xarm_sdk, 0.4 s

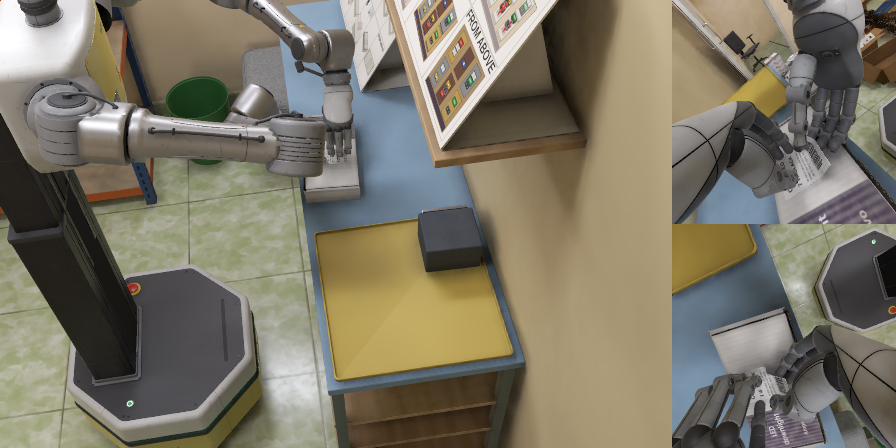R 522 54 879, 78 40 -49, -39 -29 -87, 24, tips 15 31 134, 25 71 135, 7 71 136, -11 71 131. L 567 58 877, 0 -3 -100, 10 99 -3, 23, tips 15 -31 134, 25 -70 136, 6 -70 135, -11 -71 131. Base. Camera 455 -1254 2170, 5 64 -77, 99 -15 -6
right.set_servo_cartesian([521.9, 54.1, 878.8, -119.2, -4.0, -60.4])
right.set_gripper_position(196)
right.move_thumb(15.3, 30.8, 133.9)
right.move_index(24.7, 71.1, 135.1)
right.move_middle(6.5, 70.6, 135.7)
right.move_ring(-11.4, 71.0, 131.1)
left.set_servo_cartesian([567.3, 58.3, 876.6, -178.5, 0.0, 174.3])
left.set_gripper_position(187)
left.move_thumb(15.3, -31.1, 134.2)
left.move_index(24.7, -70.1, 135.5)
left.move_middle(6.4, -70.1, 135.1)
left.move_ring(-11.1, -70.6, 131.5)
base.move(0.0, 0.0, 0.0)

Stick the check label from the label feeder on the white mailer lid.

right.set_servo_cartesian([522.2, 54.2, 879.5, -118.8, -4.4, -60.4])
right.set_gripper_position(238)
right.move_thumb(15.4, 30.1, 134.1)
right.move_index(25.7, 71.1, 136.1)
right.move_middle(8.1, 81.8, 137.9)
right.move_ring(-11.4, 70.8, 131.1)
left.set_servo_cartesian([563.3, 58.2, 861.6, -178.5, 0.0, 174.3])
left.set_gripper_position(185)
left.move_thumb(15.4, -30.7, 134.3)
left.move_index(24.8, -69.8, 135.5)
left.move_middle(6.3, -70.1, 135.1)
left.move_ring(-11.1, -70.6, 131.4)
base.move(0.0, -0.2, 0.0)
